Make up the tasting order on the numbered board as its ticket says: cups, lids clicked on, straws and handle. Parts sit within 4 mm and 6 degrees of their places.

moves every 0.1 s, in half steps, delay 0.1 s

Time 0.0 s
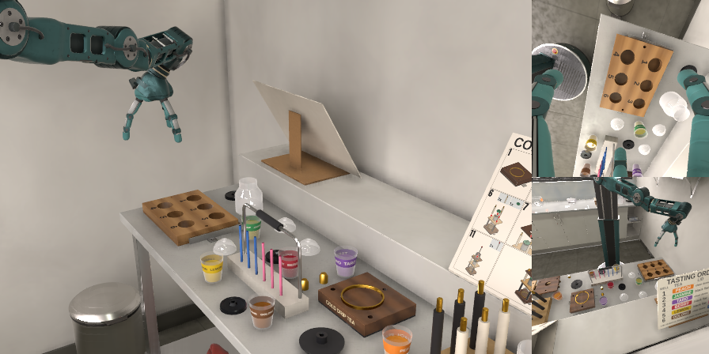C521 R424623645500600500596500527148t500416653i573542653m427542653e415558590

hold
R513496500501506498500
R535488501501516494500
R564478499502532490500
R591470498504546486500
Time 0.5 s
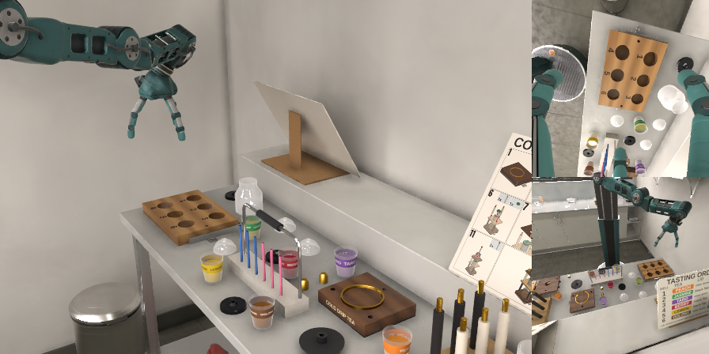C521 R428622645502600500598498522148t500416653i573542653m427542653e416558589

R607464492504554486500
R614456487506558487500
R616452479508560488500
R612450472509562491500
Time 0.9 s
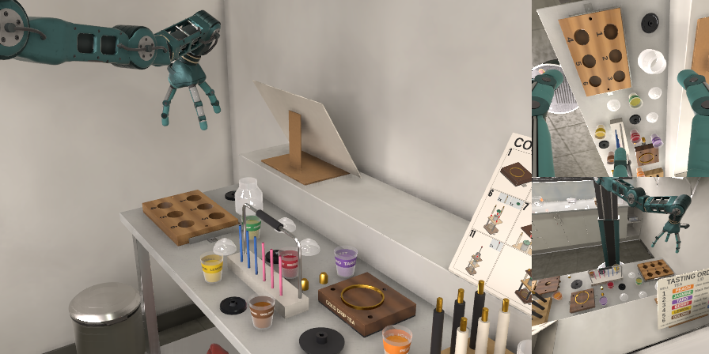C521 R453613643513599501597488477148t500416653i573542653m427542653e425557584

R610450467509564491500
R608448462510566493500
R604446456513566495500
R600444451514564498500
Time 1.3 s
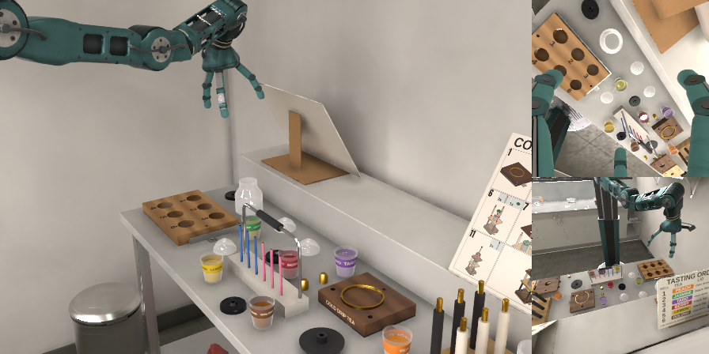C521 R478601635518598500573486433148t500416653i573542653m427542653e436556577

R593444446515564500500
R590440443518564499500
R586440438522562501500
R581440438522562504500
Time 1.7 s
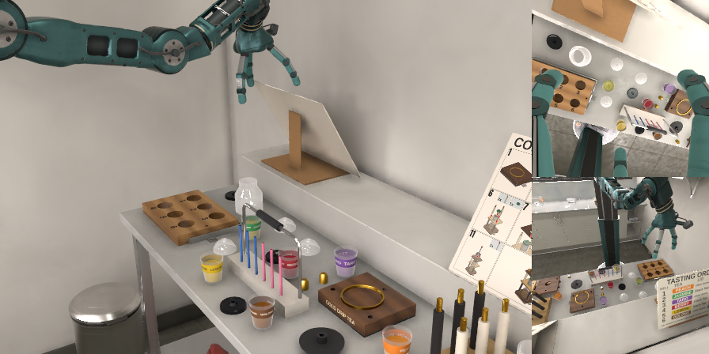C521 R496590625518598502538495408148t500416653i573542653m427542653e445556567

R579438435526560505500
R576434431529560505500
R567434432529556505500
R559436435529550505500
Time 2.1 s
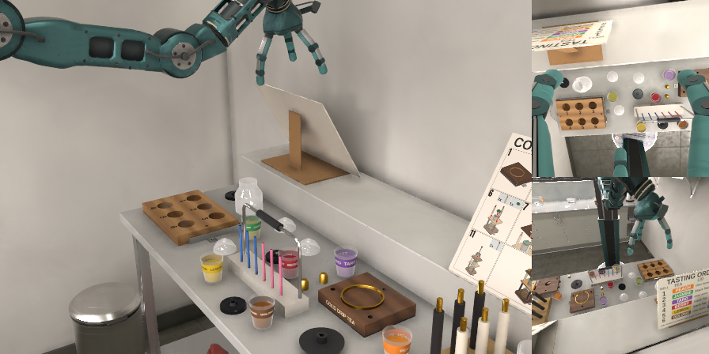C521 R515574609518597515487518402148t500416653i573542653m427542653e453556556

R548446445525540503500
R534462461519528502500
R518478480511516501500
R505492494504506500500
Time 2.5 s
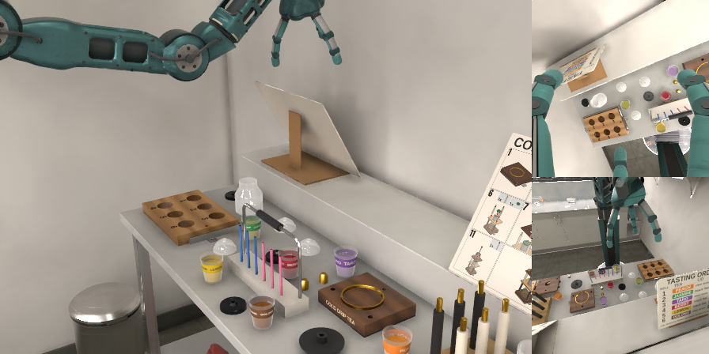C521 R525564598521594527461533414148t500416653i573542653m427542653e457556548

hold
hold
R500500500
B500500501
B500500504
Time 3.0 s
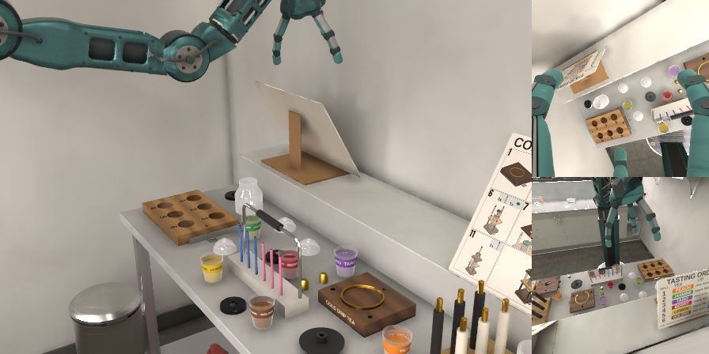C521 R525563598522594527460534415148t500416653i573542653m427542653e458556547

B500500505
B500500506
B501500517
B502500534
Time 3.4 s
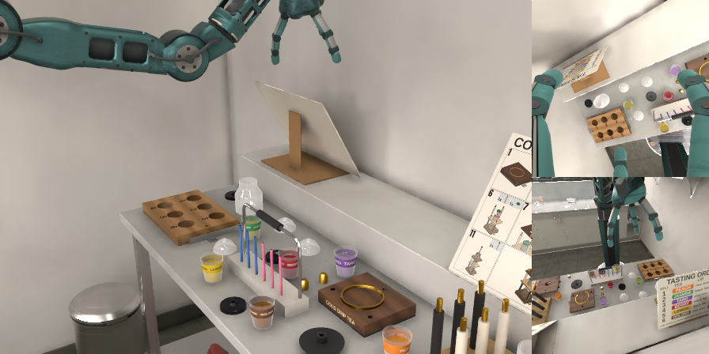C521 R524563600521594528461534414148t500416653i573542653m427542653e457556548

R498500504 B503500550
R497502507 B503500558
R497502507 B503500560
B503500553
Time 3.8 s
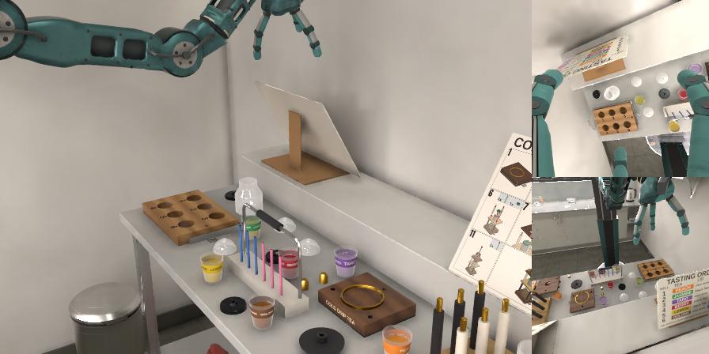C521 R511563622517594530473534410148t500416653i573542653m427542653e452556561

B502500540
R503498495 B501500522
R503498493 B505500506
R505498494 B517500498
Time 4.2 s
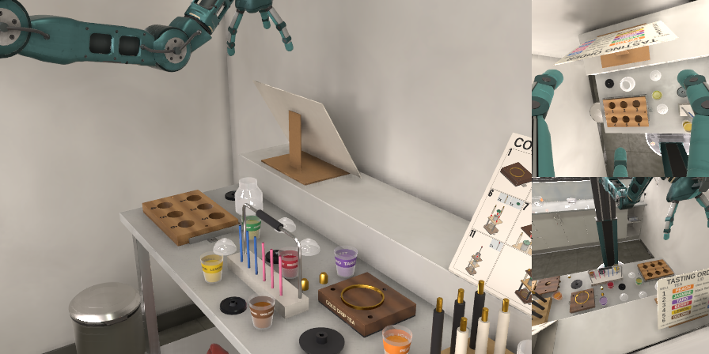C521 R496564640514594532485534407148t500416653i573542653m427542653e445556572

B532500495
B544500495
B547500494
B542500495
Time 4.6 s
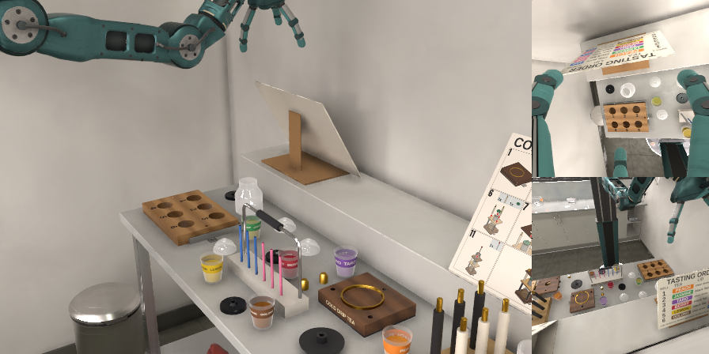C521 R504562642515593532484535408148t500416653i573542653m427542653e457556578

B529500496
hold
R480486486
hold
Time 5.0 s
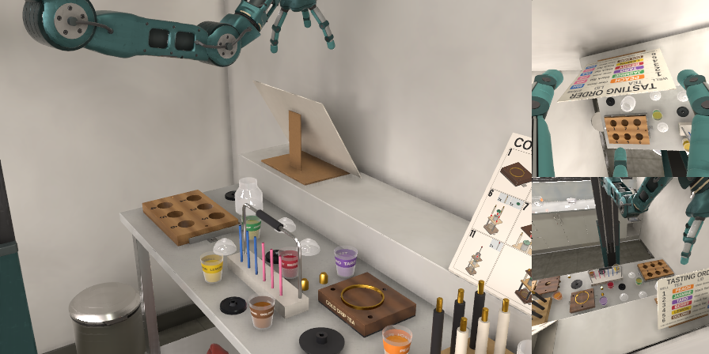C521 R523565652513594531482533407148t500416653i573542653m427542653e468556583

hold
hold
hold
hold
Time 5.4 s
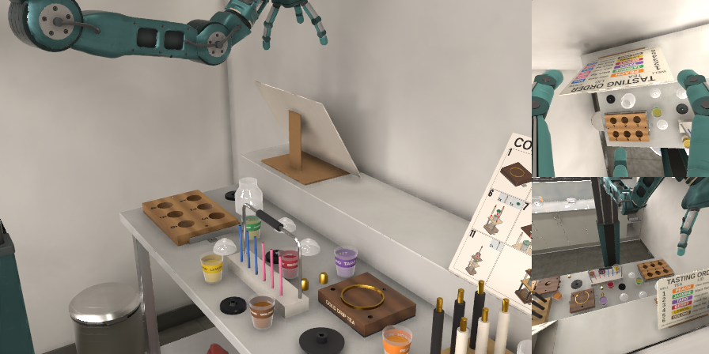C521 R519562649515594532483534408148t500416653i573542653m427542653e468556583

hold
hold
hold
R498518486499502502500t500503500i497498500m503498500
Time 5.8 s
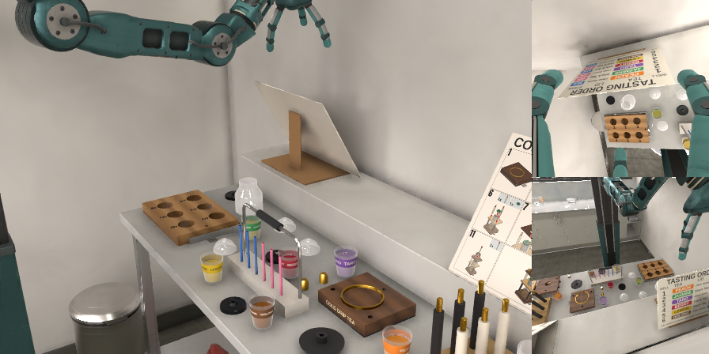C521 R520563650514594532483534408148t500416653i573542653m427542653e468556583

R501544470497506503500t500509500i492496500m508496500
R499568449494510504500t500512500i490494500m510494500
R492580432493512506500t500510500i491495500m509495500
R486590421492516507500t500508500i491495500m509495500
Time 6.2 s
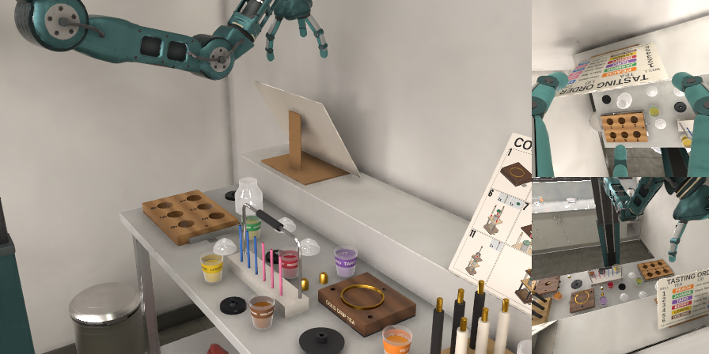C521 R520569645514594530480532408140t500422653i567539653m433539653e467565580

R485594418492518507500t500505500i491495500m509495500
R489598418490520508500t500505500i491495500m509495500
R490598421489520510500t500506500i491495500m509495500
R490598421490520513500t500507500i491495500m509495500
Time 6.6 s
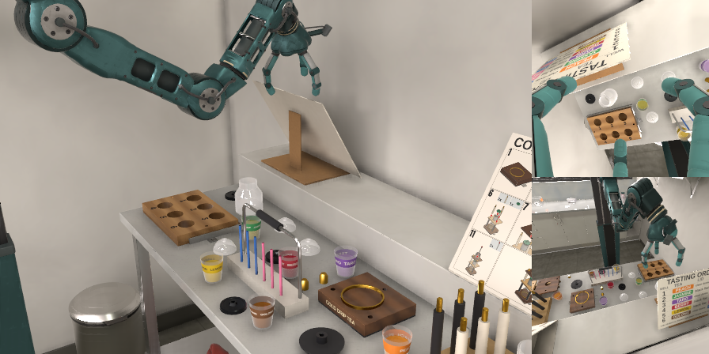C521 R517592625513597522465525410113t500433653i555532653m445532653e462584570

R489598420490522511500t500508500i490494500m510494500
R489596418490522511500t500508500i490494500m510494500
R489596418490522513500t500508500i491495500m509495500
R489598418491522514500t500508500i496498500m504498500
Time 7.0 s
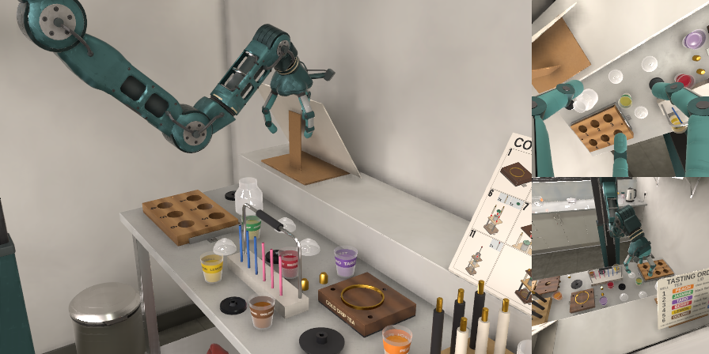C521 R515611610508599515450517415093t500441653i545526653m455526653e454598559

R491598419492522512500t500508500i497498500m503498500
R491598419492520512500t500505500
R489598420494520513500t500507499i488493497m512493497
R489598418495520511500t500502500i499500500m501500500
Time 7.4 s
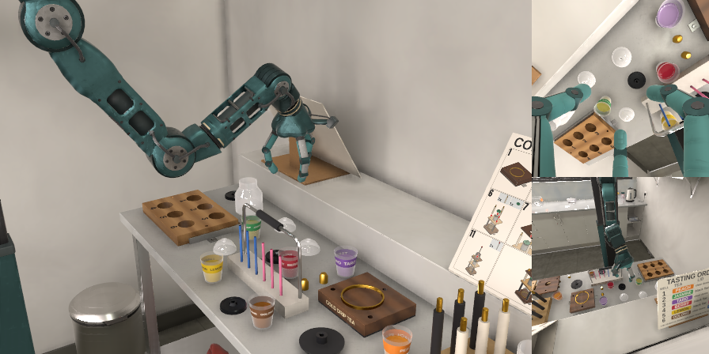C521 R512635589499600507434505425076t500451653i539523653m461523653e446607549

R489596418496518509500t500505499i497498499m503498499
R490590422496516509500t500501500i505503501m495503501
R491582430497514507500
R494564446497510505500
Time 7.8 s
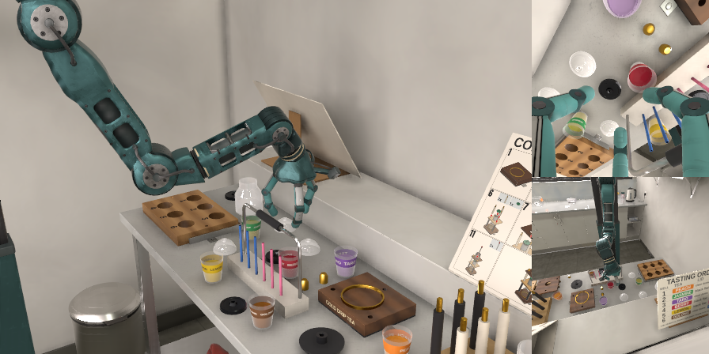C521 R509656571491599505425497434067t500456652i535520652m465520652e439612541

R494544464498506504500m498501500
R499520484
hold
hold
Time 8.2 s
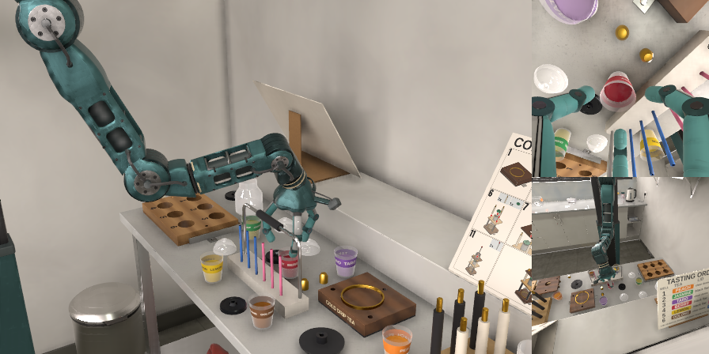C521 R508667563488599505421494439072t500455652i538522652m462522652e436614538

hold
hold
R498520504
R499540506
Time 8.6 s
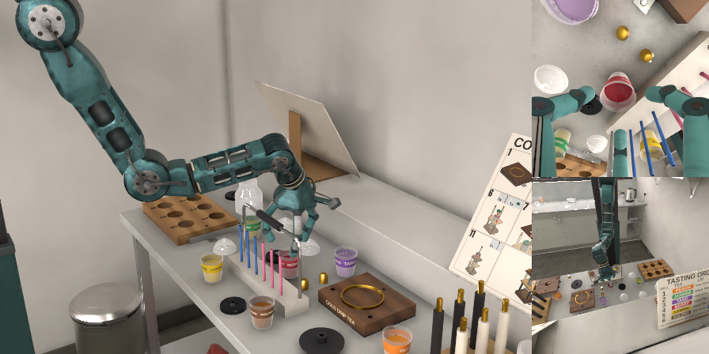C521 R509667563489599505421494439072t500455652i538522652m462522652e436614538

R499544506
R501538503
R500522500
hold
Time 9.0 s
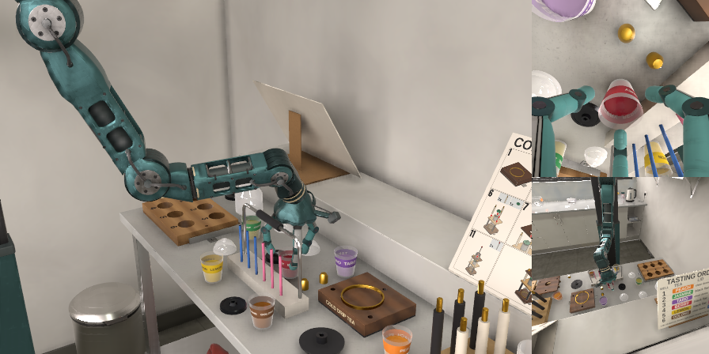C521 R508675564488599505421494438072t500455652i538522652m462522652e436614538

R500500500
hold
Rt500503500i498499500m502499500
R500500500t500508500i493496500m507496500
Rt500512500i490494500m510494500
Rt500512500i490494500m510494500
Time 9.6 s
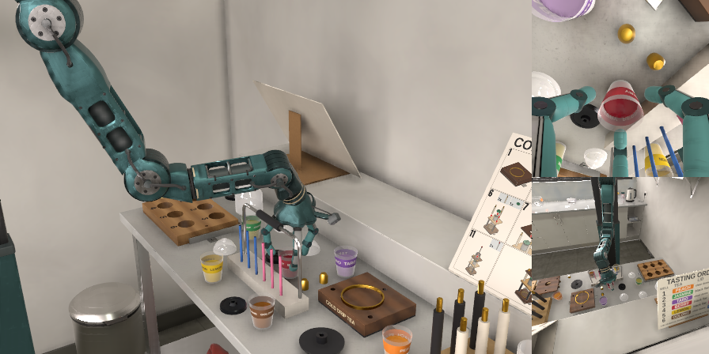C521 R508676564489599505421494438068t500458652i536521652m463521652e436614538

Rt500501500i499499500m501499500
Rt500504499i494497498m506497498
Rt500507498i490494497m510494497
Rt500510497i488493496m512493496
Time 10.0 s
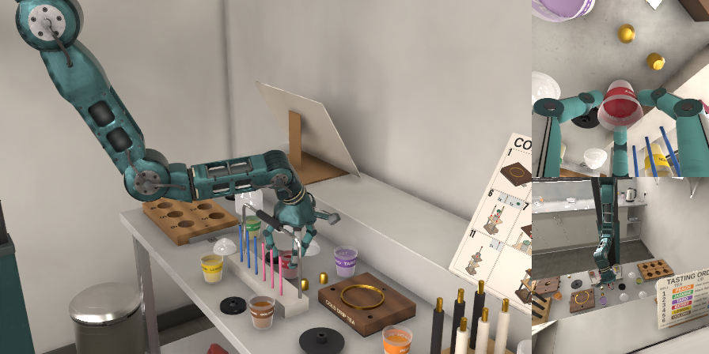C521 R508676564489599505421494438051t500466652i529517652m471517652e436614538

hold
hold
R500496500
R499478502
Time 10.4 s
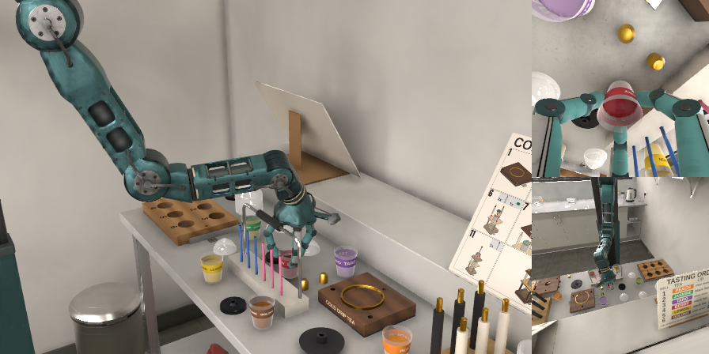C521 R508676564489599505421494438046t500469652i526515652m473516652e436614538

R497454505
R489430519500496500500
R480416539500492500500
R464420563500486500500
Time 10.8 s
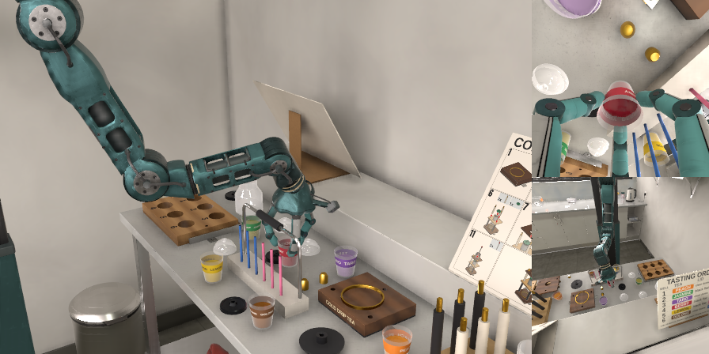C521 R507667566489599505422494438045t500469652i526515652m473516652e436614539

R452436584499478502500
R443458595499472502500
R438474601500470500500
R431490600501468503500
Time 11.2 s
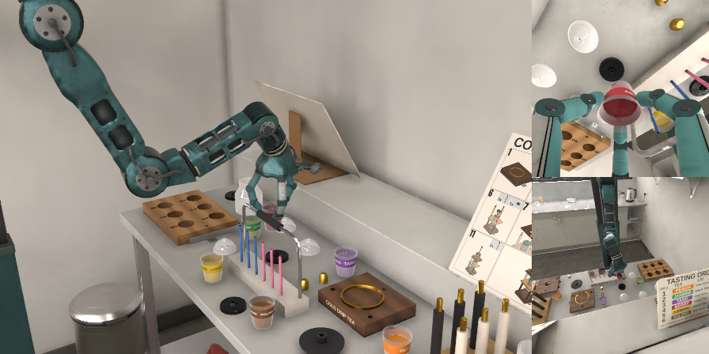C521 R498653582489599502433494426045t500469652i526515652m473516652e434614545

R426500598501466503500
R425506595500464500500
R423512594500462500500
R420514593502462501500
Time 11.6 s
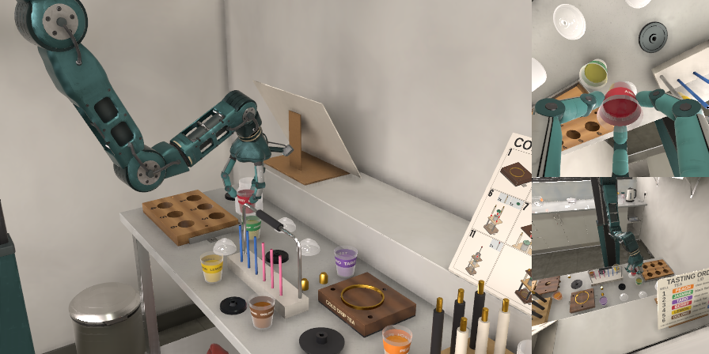C521 R482652604488599499454493412045t500469652i526515652m473516652e430614552

R417516589502462501500
R414516586502462501500
R413516583502464501500
R410516580502464501500
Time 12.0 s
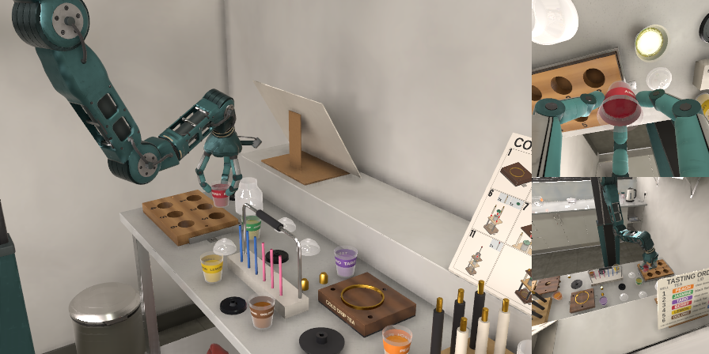C521 R464656624489599495481493402045t500469652i526515652m473516652e425613560

R407516578502466501500
R405516577502468501500
R404518570501470503500
R407516563502472501500
